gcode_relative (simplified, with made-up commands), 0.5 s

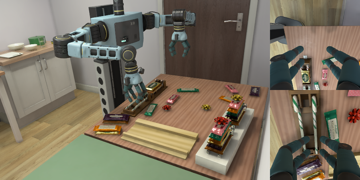R 466 -288 64, 8 2 -100, 97 21 8, 23, tips 18 -20 131, 19 19 131, -19 19 131, -19 -19 131. L 403 141 170, 0 -1 -100, 97 24 0, 53, tips 19 34 131, 19 -35 131, -19 -35 131, -19 34 131. Base. Camera 1193 -928 544, -69 60 -41, 68 72 -8

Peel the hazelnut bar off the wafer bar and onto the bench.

T1 G91 G1 X0.1 Y-79.8 Z-0.5 A0.1 B3.0 C-39.6 S68.2
T1 M100 (thumb) 0.0 -12.8 0.0
T1 M100 (index) 0.0 13.5 -0.9
T1 M100 (middle) 0.0 12.6 0.0
T1 M100 (ring) 0.0 -12.5 -0.9
T2 G91 G1 X-0.1 Y0.0 Z0.1 A0.0 B0.0 C0.0 S53.2
